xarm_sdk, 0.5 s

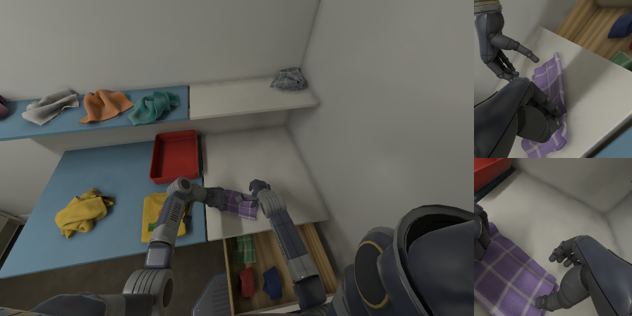R 449 -144 816, 9 16 -98, 98 -21 6, 66, tips 15 3 125, 21 80 126, 4 88 125, -12 86 121, -28 90 109. L 446 4 778, 16 -9 -98, 17 98 -6, 0, tips 15 -37 123, 21 -50 126, 4 -45 124, -12 -47 122, -27 -49 109. Base. Head -10 52. Camera 111 -18 1549, 60 -10 -79, -17 -98 0
right.set_servo_cartesian([448.8, -144.1, 816.3, 176.8, -10.0, 78.7])
right.set_gripper_position(584)
right.move_thumb(14.7, 2.8, 125.2)
right.move_index(21.2, 79.6, 125.6)
right.move_middle(4.3, 88.0, 125.5)
right.move_ring(-12.5, 85.9, 121.4)
right.move_little(-28.0, 90.4, 108.7)
left.set_servo_cartesian([446.2, 3.5, 777.7, -176.2, 9.8, 170.6])
left.set_gripper_position(0)
left.move_thumb(15.4, -37.1, 123.0)
left.move_index(21.4, -49.8, 125.5)
left.move_middle(3.6, -44.8, 124.5)
left.move_ring(-12.4, -46.6, 121.9)
left.move_little(-27.1, -49.3, 109.5)
base.move(0.0, 0.0, 0.0)
head.move(-10.0, 51.9)

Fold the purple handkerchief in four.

right.set_servo_cartesian([477.3, -140.2, 827.7, 178.0, -7.9, 94.8])
right.set_gripper_position(527)
right.move_thumb(14.7, -3.9, 124.3)
right.move_index(21.1, 73.2, 125.5)
right.move_middle(4.3, 75.5, 125.5)
right.move_ring(-12.6, 73.9, 121.5)
right.move_little(-27.3, 75.9, 109.3)
left.set_servo_cartesian([446.3, 3.5, 776.8, -176.2, 9.8, 170.6])
left.move_thumb(20.8, -71.8, 103.4)
left.move_index(18.1, -25.8, 113.1)
left.move_middle(5.4, -36.0, 118.9)
left.move_ring(-12.4, -47.1, 121.6)
left.move_little(-27.1, -49.2, 109.5)
base.move(-0.1, 0.0, 0.0)
